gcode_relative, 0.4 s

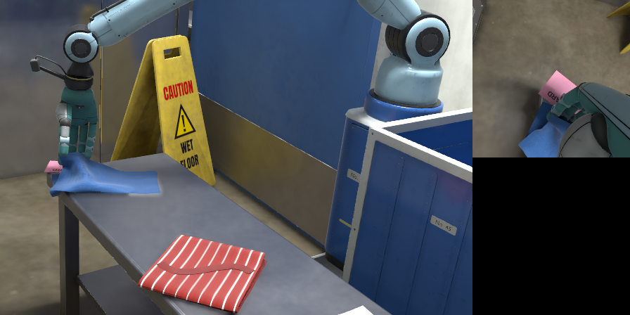R 560 804 77, -50 32 -81, 74 -33 -59, 69, tips 18 13 148, 25 99 149, 5 100 150, -15 99 144, -33 101 130. Camera -748 1299 652, 74 -56 -37, -58 -81 9

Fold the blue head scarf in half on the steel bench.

G91 G1 X-44.9 Y-46.2 Z-7.0 A-5.7 B-14.6 C15.3 S68.4
